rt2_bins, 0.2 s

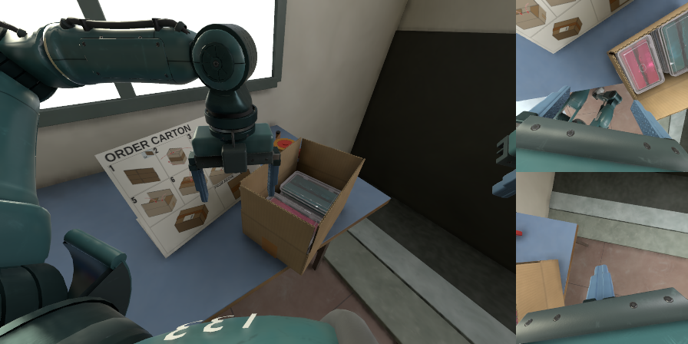R 501 -282 258, 33 -7 -94, -21 -98 0, 0. L 317 160 251, -1 0 -100, 50 -87 0, 110. Base. Head 23 39. Camera 108 34 491, 72 30 -63, 39 -92 0

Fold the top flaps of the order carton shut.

0 128 128 128 128 128 128 255 128 128 128 128 128 128 0 141 108 140 128 128
